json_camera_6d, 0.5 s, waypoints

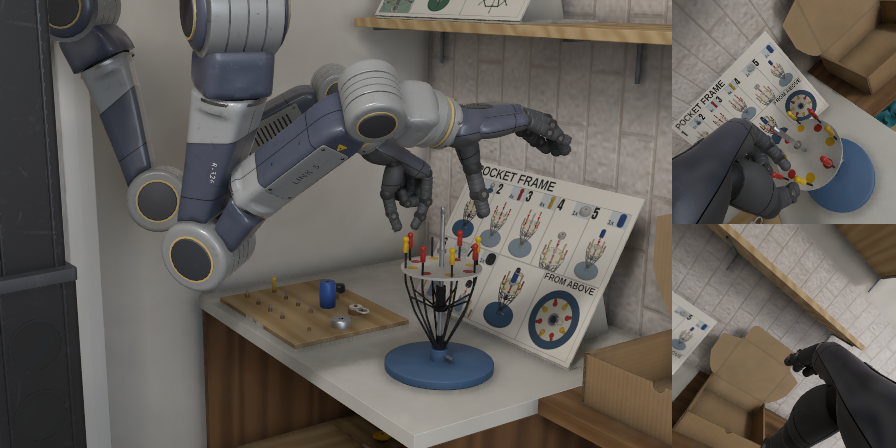R 216 -57 1146, 50 73 47, 72 -65 24, 96, tips 15 -12 123, 21 106 124, 4 106 125, -13 107 122, -28 104 102. L 109 -3 1468, 0 97 24, -91 10 -40, 7, tips 15 -31 124, 16 -62 125, 6 -44 74, -10 -40 66, -21 -39 60. Base. Camera 597, 0 -97 -24
{"right": {"position": [0.216, -0.057, 1.146], "rotation": [-0.482, -0.211, 0.851, 0.717, -0.653, 0.244], "gripper": 0.096, "thumb": [0.015, -0.012, 0.123], "index": [0.021, 0.106, 0.124], "middle": [0.004, 0.106, 0.125], "ring": [-0.013, 0.107, 0.122], "little": [-0.028, 0.104, 0.102]}, "left": {"position": [0.109, -0.003, 1.468], "rotation": [0.410, 0.216, -0.886, -0.912, 0.095, -0.399], "gripper": 0.007, "thumb": [0.015, -0.031, 0.124], "index": [0.016, -0.062, 0.125], "middle": [0.006, -0.044, 0.074], "ring": [-0.010, -0.040, 0.066], "little": [-0.021, -0.039, 0.060]}, "base": [0.000, 0.000, 0.000]}

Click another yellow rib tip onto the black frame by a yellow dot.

{"right": {"position": [0.217, -0.057, 1.146], "rotation": [-0.482, -0.210, 0.851, 0.717, -0.653, 0.244], "gripper": 0.096, "thumb": [0.015, -0.012, 0.123], "index": [0.021, 0.106, 0.124], "middle": [0.004, 0.106, 0.125], "ring": [-0.013, 0.107, 0.122], "little": [-0.028, 0.104, 0.102]}, "left": {"position": [0.109, 0.023, 1.475], "rotation": [0.410, 0.216, -0.886, -0.912, 0.095, -0.399], "gripper": 0.001, "thumb": [0.015, -0.035, 0.124], "index": [0.016, -0.059, 0.125], "middle": [0.006, -0.044, 0.074], "ring": [-0.010, -0.040, 0.065], "little": [-0.021, -0.039, 0.059]}, "base": [0.001, 0.000, 0.000]}
